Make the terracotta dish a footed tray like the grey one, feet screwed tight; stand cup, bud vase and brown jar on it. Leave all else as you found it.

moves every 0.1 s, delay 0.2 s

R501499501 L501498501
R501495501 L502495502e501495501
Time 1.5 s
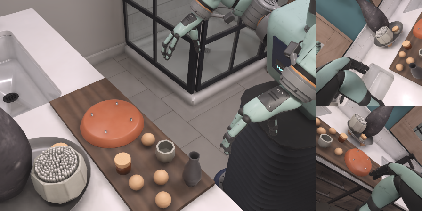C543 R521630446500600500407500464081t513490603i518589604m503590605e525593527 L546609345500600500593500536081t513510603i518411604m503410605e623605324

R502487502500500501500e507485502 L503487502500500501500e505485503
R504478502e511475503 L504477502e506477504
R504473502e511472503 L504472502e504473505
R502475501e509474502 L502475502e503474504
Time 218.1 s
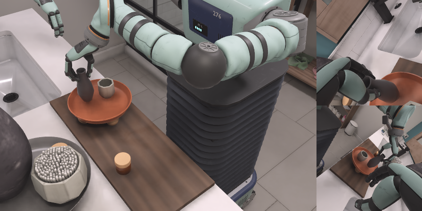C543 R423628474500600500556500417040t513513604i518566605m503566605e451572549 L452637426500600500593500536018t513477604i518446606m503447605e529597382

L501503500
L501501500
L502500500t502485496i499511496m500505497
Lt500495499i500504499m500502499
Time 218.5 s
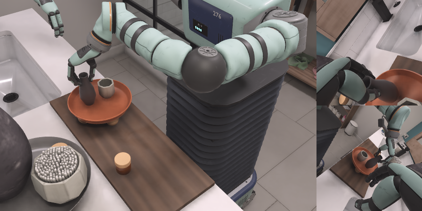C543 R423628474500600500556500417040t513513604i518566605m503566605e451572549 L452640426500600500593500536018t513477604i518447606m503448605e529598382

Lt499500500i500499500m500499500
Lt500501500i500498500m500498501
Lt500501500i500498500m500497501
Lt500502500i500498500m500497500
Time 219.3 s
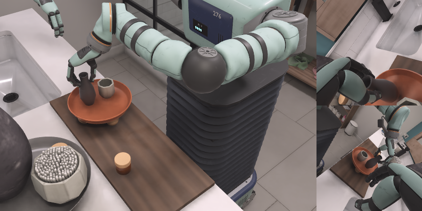C543 R423628474500600500556500417040t513513604i518566605m503566605e451572549 L452641426500600500593500536033t512484605i518438606m503439606e529598382

hold
hold
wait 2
L501497500
L501494500t500501500i499498500m500498500
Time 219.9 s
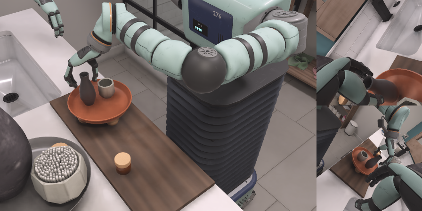C543 R423628474500600500556500417040t513513604i518566605m503566605e451572549 L452641426500600500593500536043t512489605i518433606m503433606e529598382

L502486499t500507500i499493500m500493500
L504479496
L512480484t500505500e512495488
L520486470
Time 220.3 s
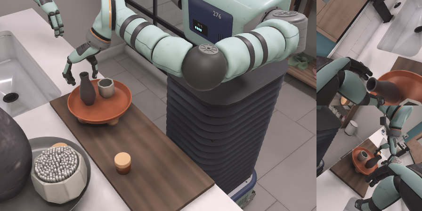C543 R423628474500600500556500417040t513513604i518566605m503566605e451572549 L453634424499600500593500536054t512494605i517427606m503427606e529595381

L525495460
L527501456
L527503455
L527504456
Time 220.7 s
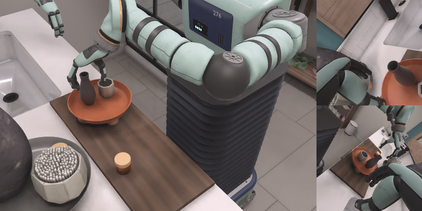C543 R423628474500600500556500417040t513513604i518566605m503566605e451571549 L462633409499600500593501536056t512495605i517427606m503426606e542596370

L527504457
L527506457
L526514459
L523523463
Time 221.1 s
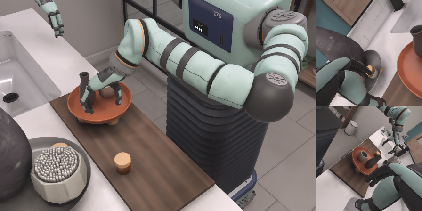C543 R423628474500600500556500417040t513513604i518566605m503566605e451571549 L474636390499600500593501536056t512495605i517427606m503426606e561599360

L518530472
L512532481
L507526489
L505518494
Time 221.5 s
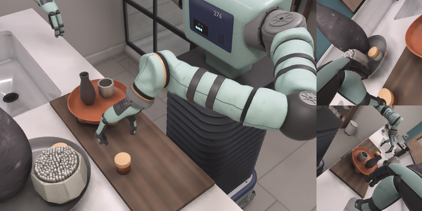C543 R424628473500600500556500417040t513513604i518566605m503566605e451571549 L482648377499600500593500536056t512495605i517427606m503426606e573607356

L503509497
hold
hold
hold
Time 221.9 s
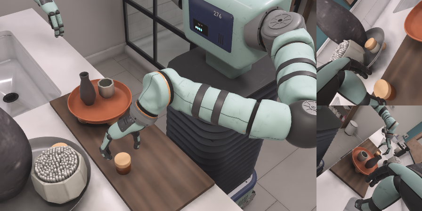C543 R423628474500600500556500417040t513513604i518566605m503566605e451571549 L483654375500600500593500536056t512495605i517427606m503426606e575610356

hold
hold
L501498502
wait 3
L500507500
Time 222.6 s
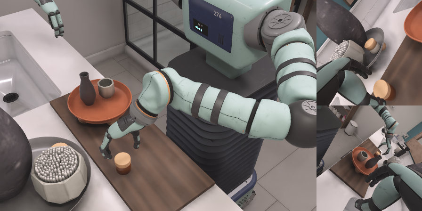C543 R423628474500600500556500417040t513513604i518566605m503566605e451571549 L483654375500600500593500536056t512495605i517427606m503426606e575610356

L499516499
L499520498
L500520499t500498500m500503500
L501517500t500492500i500506500m500509500
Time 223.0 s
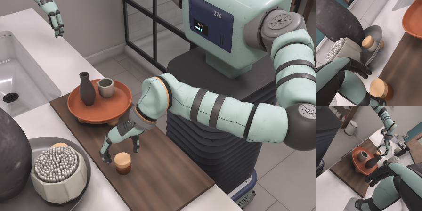C543 R423628474500600500556500417040t513513604i518566605m503566605e451571549 L482661375500600500593500536056t512495605i517427606m503426606e574613357

L501513500t500489500i500510500m500512500
L501507500t500489500i500510500m500511500
Lt500492500i500505500m500506500
Lt500497500i500506500m500503500
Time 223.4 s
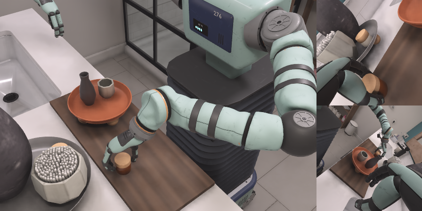C543 R423628474500600500556500417040t513513604i518566605m503566605e451571549 L482666375500600500593500536037t512486605i517435606m503438606e574617357

Lt501495499i500505499m500503499
Lt501488497i500509498m501505498
Lt502481495i500512496m501507497
L501497501t501488497i500507498m500505498
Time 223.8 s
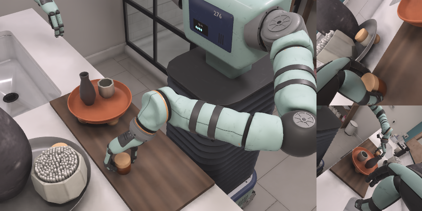C543 R423628474500600500556500417040t513513604i518566605m503566605e451571549 L482666375500600500593500536032t513484605i517439605m503439605e574617357

L501487502t501486497i500509498m500507498
L500477505
L496474517500499500500
L491473531500498500500t501484497i499510498
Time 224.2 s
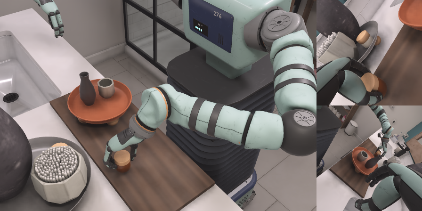C543 R424628473500600500556500417040t513513604i518566605m503566605e451571549 L482660377499600500593501537031t513484604i518440605m503440605e574615357

L487474540500497500500t501482496i499511498m500507498
L486477545500497500500t501480495i499512497m500508498
L486478547500497500500t501479495i500513497
L487479546500498500500t501480495m501508498
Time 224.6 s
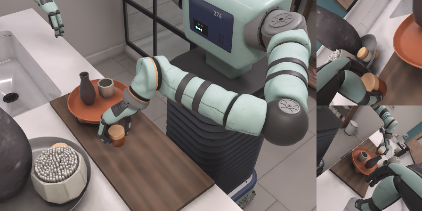C543 R423628474500600500556500417040t513513604i518566605m503566605e451571549 L476651392499600500592500540031t513483604i518440605m503440605e561609360

L487479545500498500500t501481495i500512497
L488482544500497500500t501482496i499511497
L490494536t500483496i499510498m500507498
L493507526500499500500t500484497
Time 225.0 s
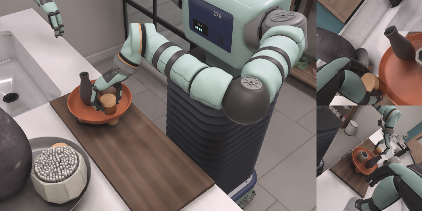C543 R423628474500600500556500417040t513513604i518566605m503566605e451571549 L470643412500600500590500544031t513484604i518440605m503440605e543602368

L497514514t500485497i499509498m500506498
L500515504t501486497
L502509500t501487497i500508498
hold
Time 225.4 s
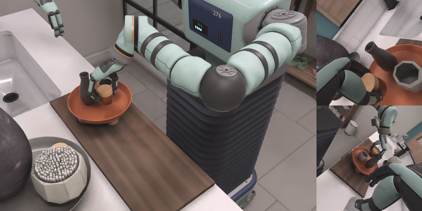C543 R423628474500600500556500417040t513513604i518566605m503566605e451571549 L467649419500600500589500545031t513484604i518440605m503440605e537604373

Li500507498
Lt501484497i499508498
L501499500t501482496i499510498m501507498
L501504499t501480495i499511497
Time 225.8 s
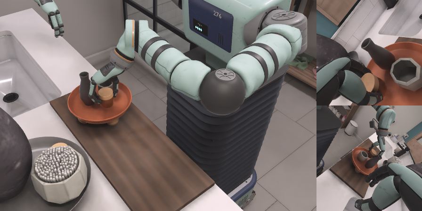C543 R423628474500600500556500417040t513513604i518566605m503566605e451571549 L467650419500600500589500545031t513484604i518440605m503441605e537605373

L501508499
L501509500t501481496
L501508500t501482496i500511498
L501506500
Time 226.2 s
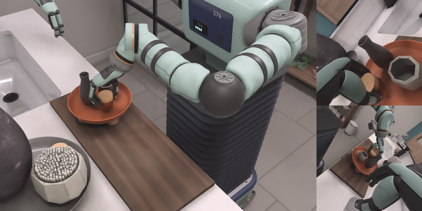C543 R423628474500600500556500417040t513513604i518566605m503566605e451571549 L467653419500600500589500545031t513484604i517440605m504441605e537607373

L502504500
Lt501484497i499509498
L501500500t500488498i499507499m500505499
Lt500496500i500502500m500502500
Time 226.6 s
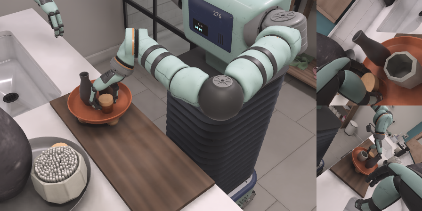C543 R423628474500600500556500417040t513513604i518566605m503566605e451571549 L467656419500600500589500545031t513484604i518440606m504441605e537609373

Lt500501500i501500500m500499500
Li500499500m500499500
Lt500501500i500498500m500498500
Lt500502500i500497500m500497500
Lt500505500i500493500m500494500
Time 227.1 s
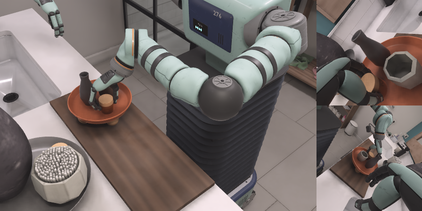C543 R423628474500600500556500417040t513513604i518566605m503566605e451571549 L467656419500600500589500545035t513486605i518439606m504439606e537609373

Lt500508500i500490500m500490500
Lt500506500
Lt500503500
hold
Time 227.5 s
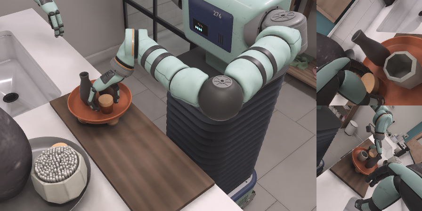C543 R423628474500600500556500417040t513513604i518566605m503566605e451571549 L467656419500600500589500545052t513493605i518429606m503429606e537609373

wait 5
L503498499
hold
L502499500
hold
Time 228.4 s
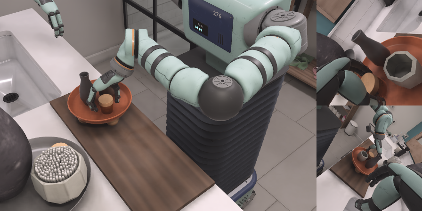C543 R423628474500600500556500417040t513513604i518566605m503566605e451571549 L467656419500600500589500545053t512493605i518428606m503428606e538609373

hold
L501497500
L501494500
L502485499
L505476498
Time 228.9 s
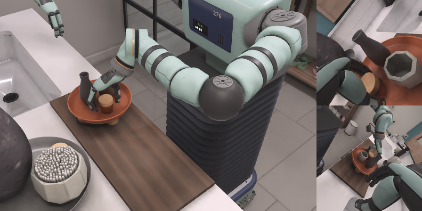C543 R423628474500600500556500417040t513513604i518566605m503566605e451571549 L467655419500600500589500545053t512493605i518428606m503428606e538608373

L515469492
L525467484
L535471478
L541475474
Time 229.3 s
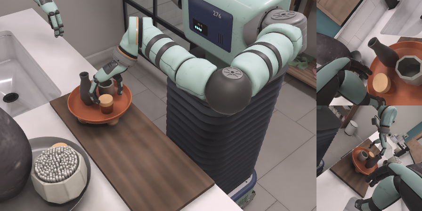C543 R423628474501600500556500417040t513513604i518566605m503566605e451571549 L472643415499600500589501545053t512493605i518428606m503428606e543600369

L543477473e546488479
L544477472e550490482
L544477472500499499500
L543479473
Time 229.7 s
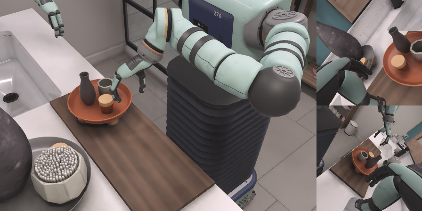C543 R423628474500600500556500417040t513513604i518566605m503566605e451571549 L493632402499600500589501545053t512493605i518428606m503428606e564593360

L540483475
L537488477
L528498482
L517505489
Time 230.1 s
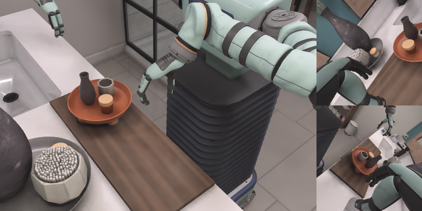C543 R424628474500600500556500417040t513513604i518566605m503566605e451571549 L508626393499600500589501545053t512493605i518428606m503428606e588589358

L508505496
L502501499
hold
hold
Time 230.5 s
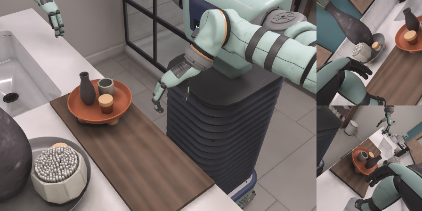C543 R423628473500600500556500417040t513513604i518566605m503566605e451571549 L512628390500600500589500545053t512493605i518428606m503428606e595589358

hold
hold
hold
hold
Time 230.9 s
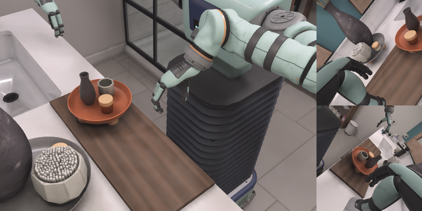C543 R424628474500600500556500417040t513513604i518566605m503566605e451571549 L512628390500600500589500545053t512493605i518428606m503428606e595589358

hold
hold
hold
hold
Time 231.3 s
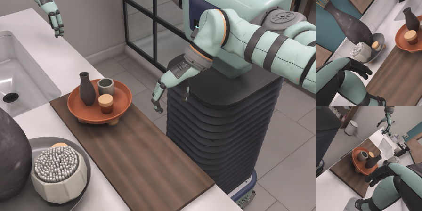C543 R423628474500600500556500417040t513513604i518566605m503566605e451571549 L512628390500600500589500545053t512493605i518428606m503428606e595589358

done
